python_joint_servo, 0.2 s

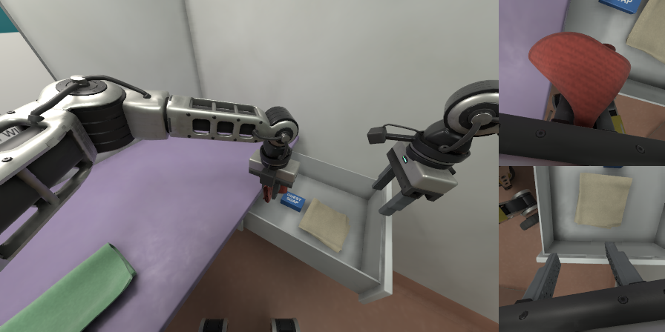R joints 100 78 -95 125 -85 89 -25, 349 -297 944, 4 6 -100, 96 -29 2, 60. L joints 94 3 -102 84 -86 78 53, 416 -58 874, 1 0 -100, -46 -89 0, 16. Torso joints 371. Base. Head 0 43. Camera 123 0 1249, 73 0 -68, 0 -100 0
right.servo_j([1.745, 1.354, -1.659, 2.185, -1.482, 1.546, -0.444])
right.gripper.move(0.060)
left.servo_j([1.632, 0.051, -1.781, 1.472, -1.496, 1.365, 0.927])
left.gripper.move(0.016)
torso.move(0.371)
base.move(0.000, 0.000, 0.000)
head.move(0.000, 0.750)

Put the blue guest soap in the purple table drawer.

right.servo_j([1.774, 1.380, -1.629, 2.277, -1.446, 1.646, -0.470])
left.servo_j([1.558, -0.073, -1.808, 1.290, -1.524, 1.333, 0.818])
left.gripper.move(0.008)
